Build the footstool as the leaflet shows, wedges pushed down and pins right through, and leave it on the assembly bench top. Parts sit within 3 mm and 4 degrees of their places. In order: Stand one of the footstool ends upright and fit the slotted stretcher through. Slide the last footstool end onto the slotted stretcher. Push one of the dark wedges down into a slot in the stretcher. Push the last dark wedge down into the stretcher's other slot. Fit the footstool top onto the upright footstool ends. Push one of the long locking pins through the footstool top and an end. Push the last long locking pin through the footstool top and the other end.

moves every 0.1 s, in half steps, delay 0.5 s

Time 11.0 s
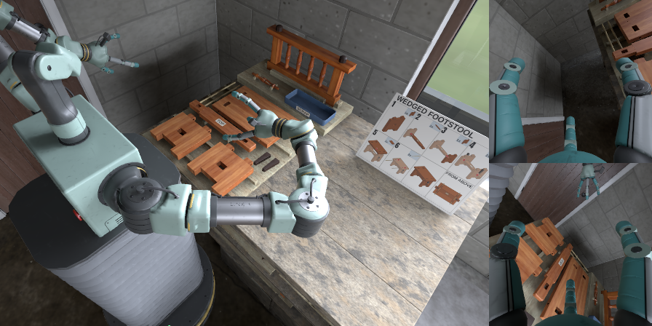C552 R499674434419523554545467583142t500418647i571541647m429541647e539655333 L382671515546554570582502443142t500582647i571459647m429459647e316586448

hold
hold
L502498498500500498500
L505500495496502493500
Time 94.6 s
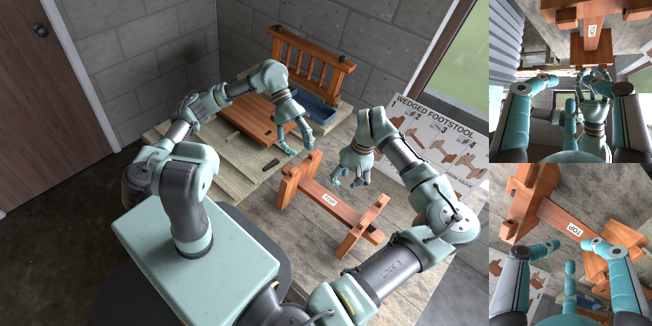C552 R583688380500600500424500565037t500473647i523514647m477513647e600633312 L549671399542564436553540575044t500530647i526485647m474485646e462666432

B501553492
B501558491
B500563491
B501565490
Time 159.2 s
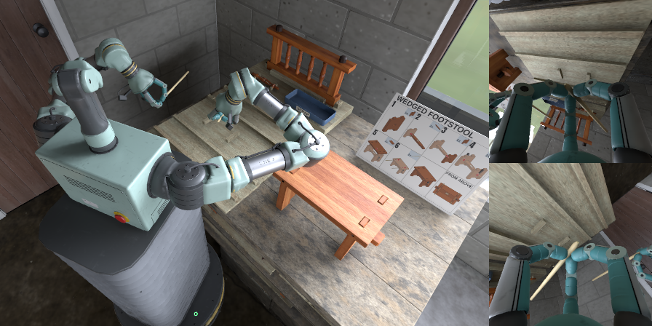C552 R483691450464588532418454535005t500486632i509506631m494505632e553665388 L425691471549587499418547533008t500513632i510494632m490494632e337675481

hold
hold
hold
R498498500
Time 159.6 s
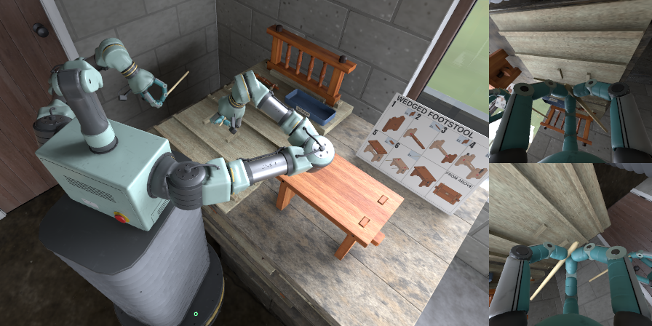C552 R484690447463588531418454534005t500486632i509506631m494505632e554664385 L425691471549587499418547533008t500513632i510494632m490494632e337675481

hold
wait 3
B499499499
B496495497
B490489494
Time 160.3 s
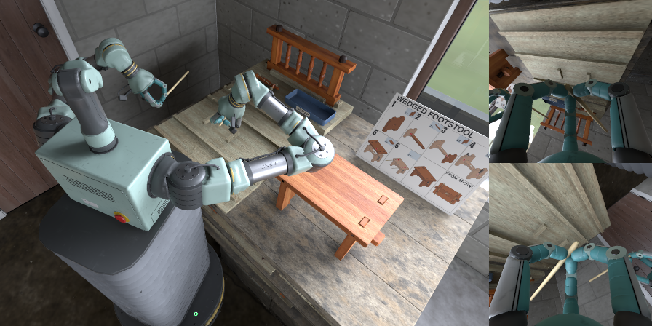C552 R484690447463588531418454534005t500486632i509506631m494505632e554664385 L425691471549587499418547533008t500513632i510494632m490494632e337675481

B484482490
B477476485
B472470481
B466465478
B462460475
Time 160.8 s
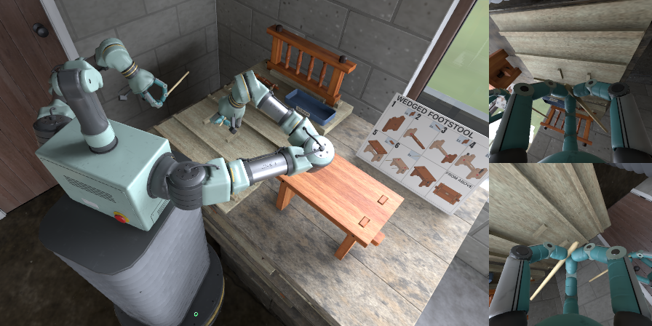C552 R484690446463588531418454534005t500486632i509506631m494505632e555664382 L426691471549587499418547533008t500513632i510494632m490494632e339675479

B458456473
B455453470
B452450469
B450448467
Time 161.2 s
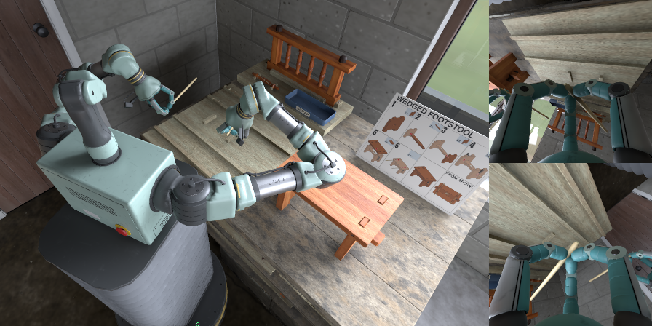C552 R494690429465588533420454538005t500486632i509506631m494505632e562664359 L437691456549587497420547537008t500513632i510494632m490494632e351675468

B449447467
B449447467
B450447467
B451449468
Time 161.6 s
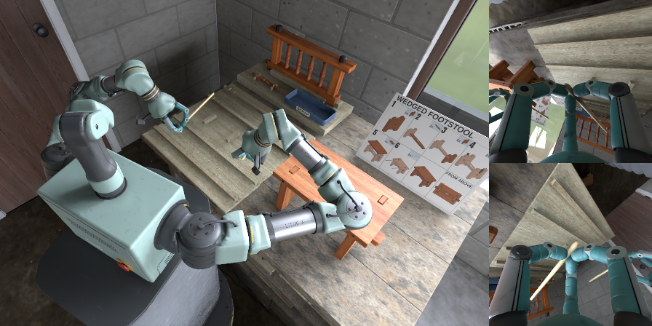C552 R508690399467588535423454544005t500486632i509506631m494505632e571664323 L453691430549587493423547543008t500513632i510494632m490494632e370675449

B453451469
B456454471
B460458474
B464463477
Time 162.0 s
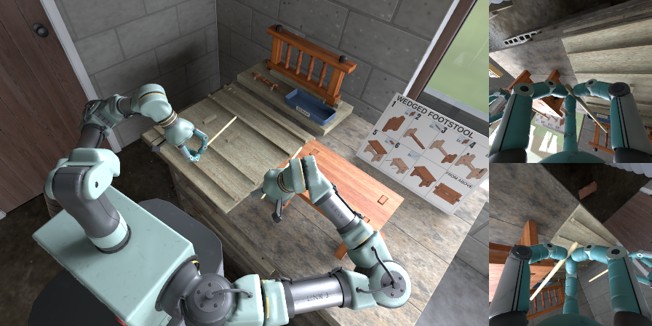C552 R523690361471588538428453551005t500486632i509506631m494505632e578664280 L471691398548587488427546550008t500513632i510494632m490494632e389675424

B469468480
B475473483
B481479487
B487485491
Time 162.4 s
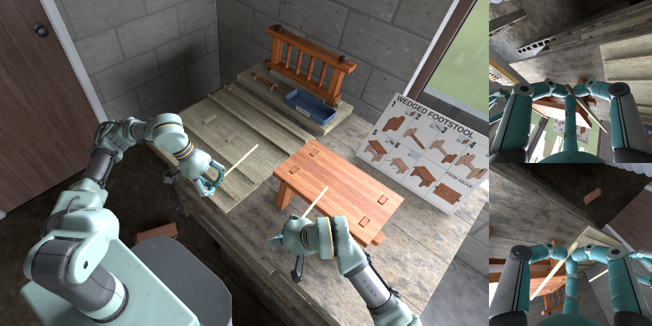C552 R533690326474587541433453557005t500486632i509506631m494505632e580664242 L484691367546587484432546557008t500513632i510494632m490494632e405675401

B493492495
hold
hold
hold
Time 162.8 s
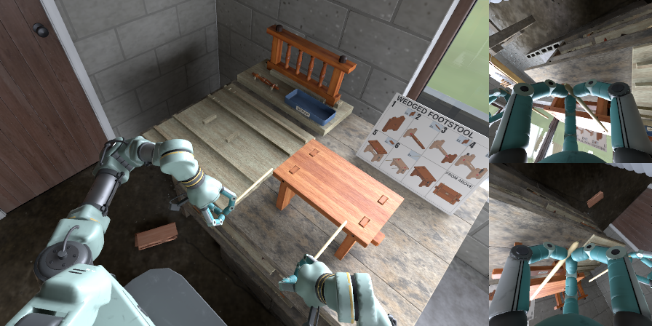C552 R537690303477587542436453561005t500486632i509506631m494505632e580664219 L491691347545587482435546560008t500513632i510494632m490494632e413675387

hold
L499494494500500500500
hold
hold
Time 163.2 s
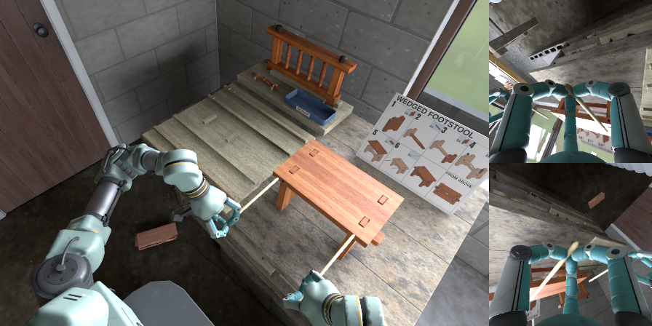C552 R538690298477588543437453562005t500486632i509506631m494505632e580664215 L493691342545587481436546561008t500513632i510494632m490494632e414675385

hold
hold
R501516504 L501516504502502500500
R505532505 L504532507503504497500
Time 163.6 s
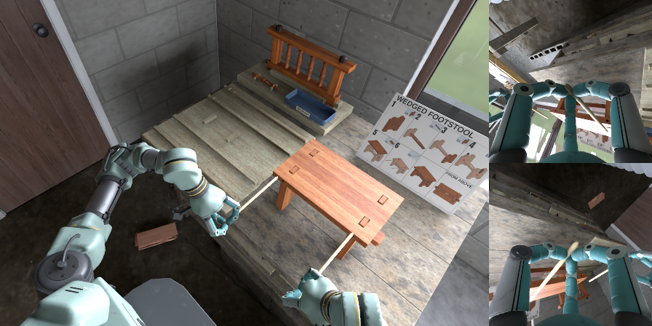C552 R538690298477588542437454562005t500486632i509506631m494505632e580664215 L492691343545587481436547561008t500513632i510494632m490494632e414675385

R508550508 L506550511503504497500
R513556512 L509556514503504497500
R511554514 L511554514503504497500
R511546512 L511546512
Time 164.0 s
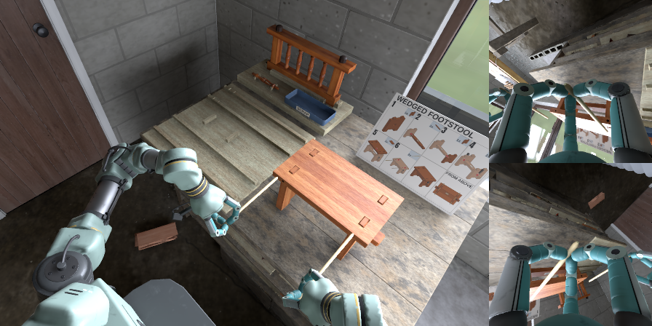C552 R538690298477588542437454562005t500486632i509506631m494505632e580665215 L493691343545587481436547561008t500513632i510494632m490494632e414675385

R508532508500500500500 L506532507
L503516503
hold
hold
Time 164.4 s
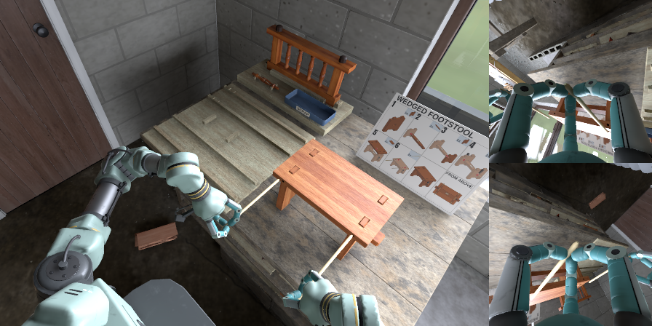C552 R539698300477588542437453562005t500486632i509506631m494505632e579669214 L494698345546587481438546563008t500513632i510494632m490494632e412680384

hold
R502496502 L502498502
R507496505500502500500 L508498507
R510496508 L512498510
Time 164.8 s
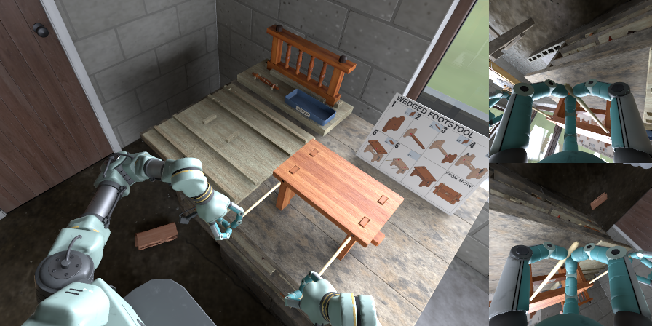C552 R541703301477588542437453562005t500486632i509506631m494505632e579672214 L495703346546587481439546564008t500513632i510494632m490494632e411683383

R513498512 L515498513
R515498513 L516498515
R516498515500500500500 L515496513
L510496510
hold
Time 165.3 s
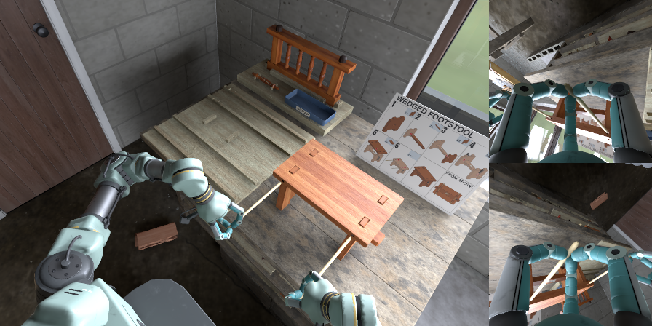C552 R541703302477588542437453562005t500486632i509506631m494505632e579672215 L496704347546587482438546564008t500513632i510494632m490494632e411683383

hold
hold
hold
hold
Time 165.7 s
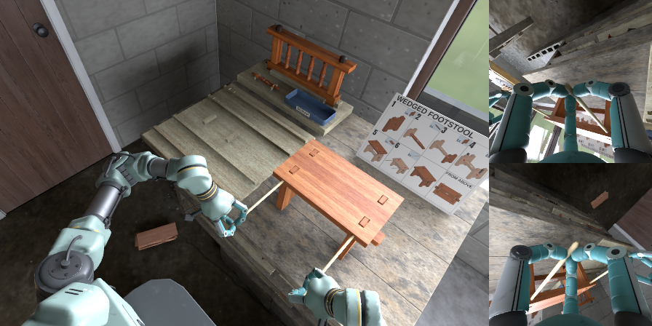C552 R544703304477588542437453562005t500486632i509506631m494505632e579672216 L498704349546587481439546564008t500513632i510494632m490494632e413683383

hold
L498498500
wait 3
R508496507 L505498505500500502500
R518496517 L516498515
R534496532 L531498530
R545498545 L544498542
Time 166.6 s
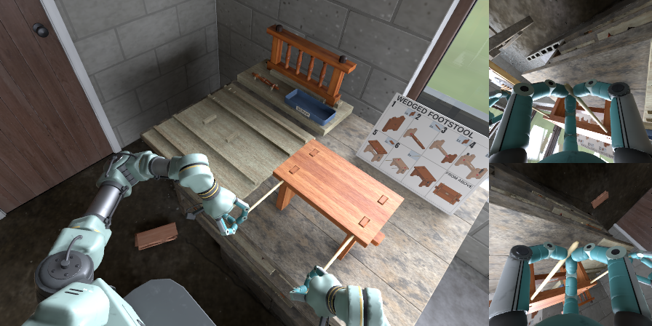C552 R544703305477588542437453562005t500486632i509506631m494505632e579672216 L499704350546587482439546564008t500513632i510494632m490494632e413683383

R555498553 L554498552502500500500
R558498559 L560496557
R560498560 L563496562
R561496562 L563496562
R563498562 L563498562
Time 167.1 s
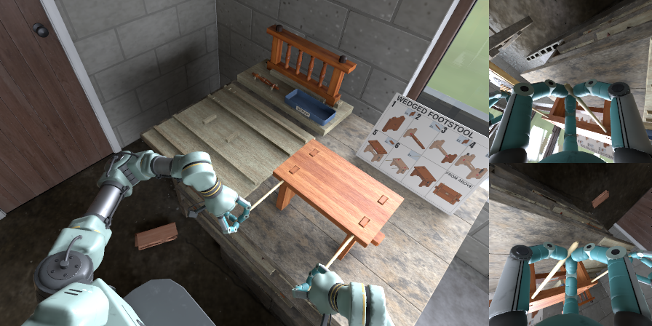C552 R547703308477588542437453562005t500486632i509506631m494505632e579671219 L502704353545587482438546564008t500513632i510494632m490494632e415682383

R563498562 L563498562
R563498562 L563496562
R563496562 L563496562
R560496560 L560496560
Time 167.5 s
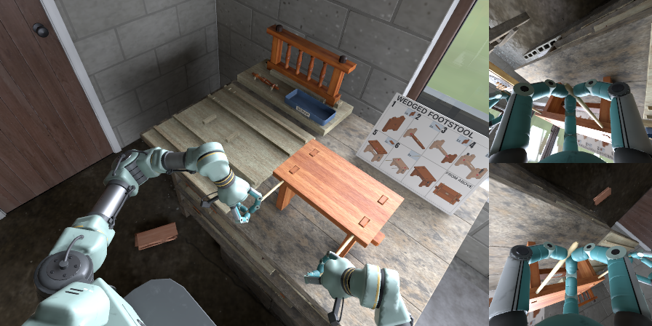C552 R557703317476588542437453562005t500486632i509506631m494505632e579670226 L511704362545587482438545564008t500513632i510494632m490494632e422680383

R555496555 L555498555
R539496538 L539498538
hold
hold
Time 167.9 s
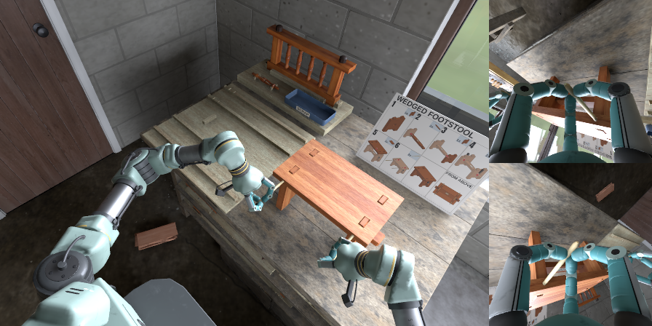C552 R567703327476588542437453562005t500486632i509506631m494505632e578668235 L521704371545587482438545564008t500513632i510494632m490494632e430678382

hold
hold
R500498500
hold
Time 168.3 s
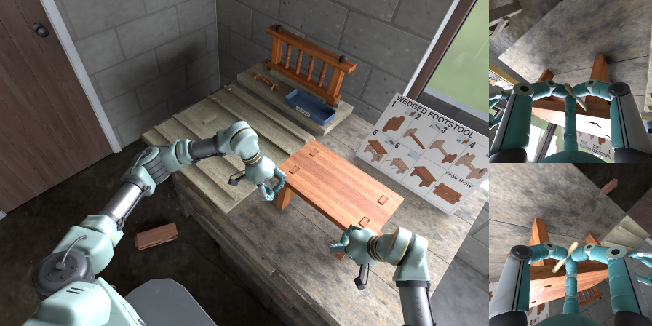C552 R575703335476588542437453562005t500486632i509506631m494505632e577666242 L529704379545587482438545564008t500513632i510494632m490494632e437675381

hold
R497498497 Lt500497498
Rt500500499i501500499m499499498 Lt500499499i500501500m500501500
R495496495t500494501i508504501m491503500 L495498497t500501500i501500500m499500500
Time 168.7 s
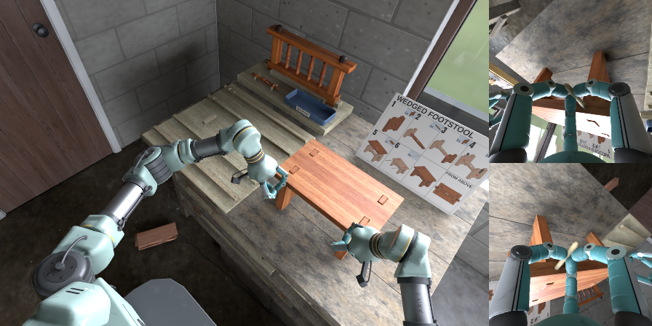C552 R576703335477588542437454562005t500486632i509506631m494505632e576666242 L530704380545587482438545564008t500513632i510494632m490494632e437675381

R493496495t500490502i512506502m486506501 L495498495t500502500i502499500m498499500
R482498485506502501500t500491501m486507501 L486498485495500495500t500503500i504498500m496498500
R470500476513506503500m491505501 L478498474492500492500t500504500i505498500m495497500
R458502466517508504500m496502500 L469496464487498487500t500509500i509495501m491495501
R451498464520510506500 L468494458486498485500t500507500
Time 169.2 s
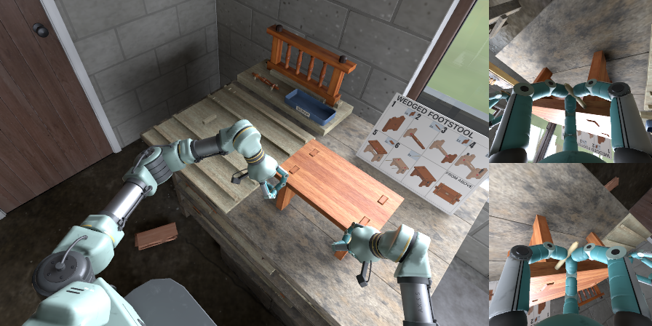C552 R576703335477588542437454562006t500486632i509506631m494505632e576666242 L530704380546587482438545564009t500514633i510493632m490494632e437675381

R451488480517508504500 L484486456489498488500
R455478502 L504478460i502499500
R477478524 L524478478495500497500
R500482535 L535482500
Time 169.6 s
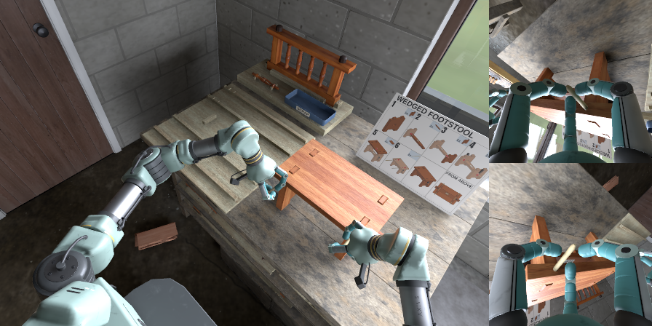C552 R573703333477586545438451562031t500476633i520511633m480512633e577670237 L528704378548586480439548563018t500518633i514491632m486492632e433678382

R521490538 L539490520m499500500
R531494538 L539494530
R535494537 L538496535
R534496535 L536496535
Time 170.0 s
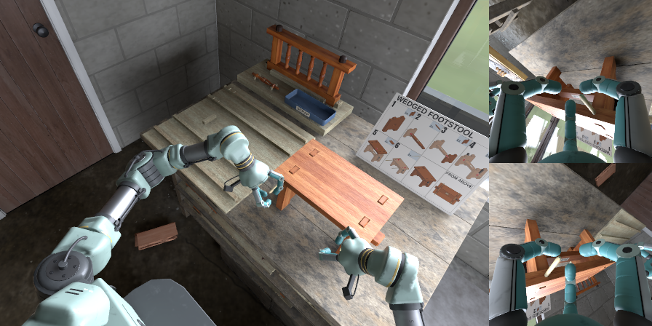C552 R566702331477582553442445560032t500476633i520512633m479512633e578673233 L526702372553582476442555560031t500524633i520488633m480488633e431681381

R529496530 L532496532
R524498523 L524498525
R516496515 L516496515
hold
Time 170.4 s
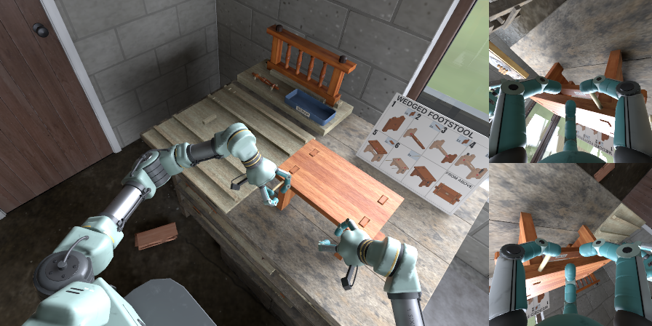C552 R569700337477581554442444560032t500476633i520512633m479512633e577672239 L532700374553581475442556559032t500524633i520488633m479488633e437679380

hold
hold
R498498498
hold
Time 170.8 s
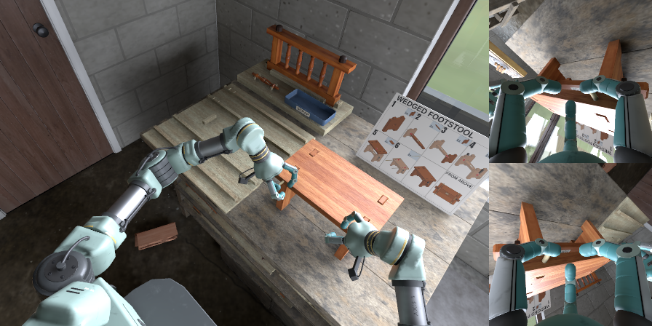C552 R574700342477581554442444560032t500476633i520512633m479512633e576670243 L538700379553581475442556559032t500524633i520488633m479488633e442676379

hold
hold
R482494483t500493500i506504500m494504500 L482496483t500507500i507497500m494496500
R466490467 L466492468
R453484447m495503500 L447484454
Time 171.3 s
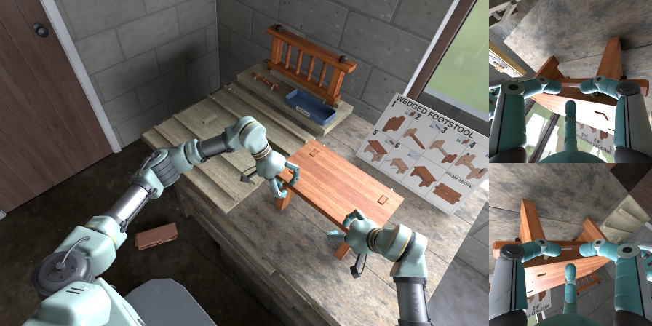C552 R575700343477581554442444560032t500476633i520512633m479512633e576670244 L538700380553581475442556559032t500524633i520488633m479488633e442676379

R447474434 L433474447
R446464424 L423462447
R447456419 L417456451
R454454420 L421454456
R460456429 L428456461
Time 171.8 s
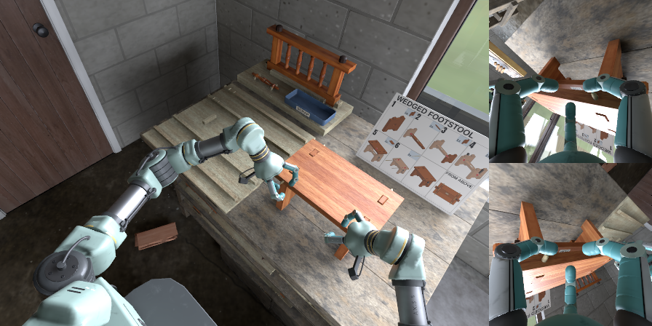C552 R571699339477581554442444560044t500469633i526515633m474515633e577671240 L535700377553581475442556559044t500530633i526485633m474485633e438677380

R472468449 L449468472
hold
hold
hold
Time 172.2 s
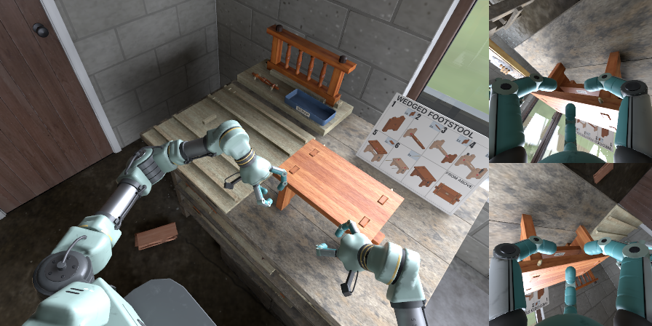C552 R563694328478581554442444560046t500469633i526516633m473516633e579670230 L523694369553581476442556559046t500531633i527485633m473484633e428677383

L498498498
hold
hold
hold
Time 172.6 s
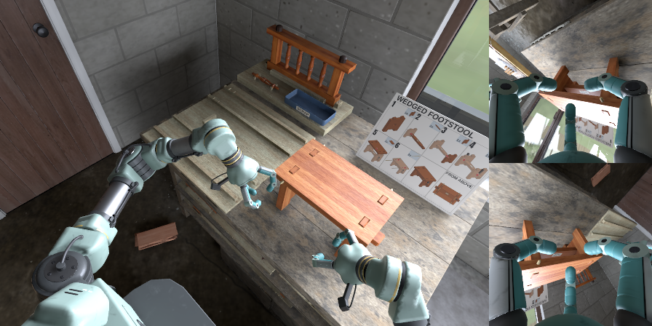C552 R560690322477581554442444560046t500469633i526516633m473516633e579668225 L517690366553581476442556559046t500531633i527485633m473484633e424676384

hold
hold
hold
hold
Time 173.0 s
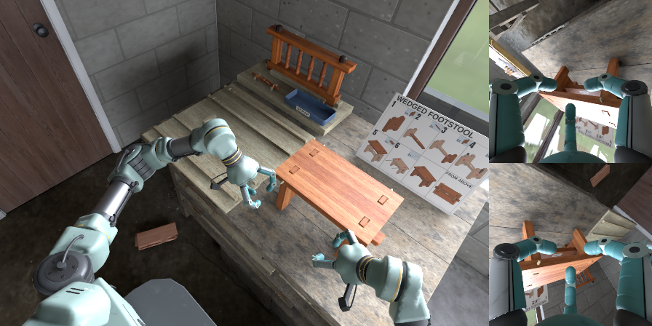C552 R560690322477581554442444560046t500469633i526516633m473516633e579668225 L517690366553581475442556559046t500531633i527485633m473484633e424676384

hold
hold
hold
hold
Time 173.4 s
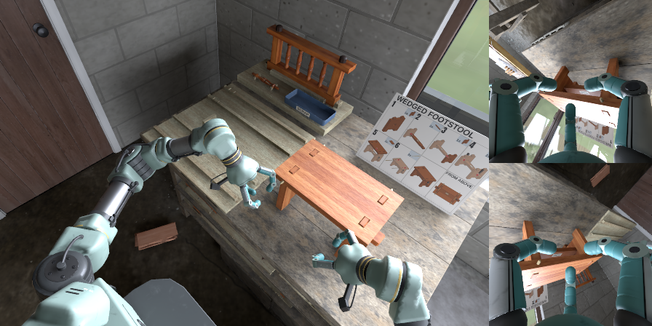C552 R560690322477581554442444560046t500469633i526516633m473516633e579668225 L517690366553581475442556559046t500531633i527485633m473484633e424676384

hold
hold
hold
hold
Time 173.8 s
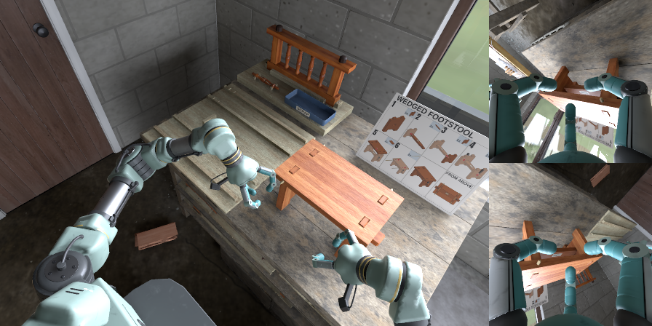C552 R560690322477581554442444560046t500469633i526516633m473516633e579668225 L517690366553581475442556559046t500531633i527485633m473484633e424676384

done
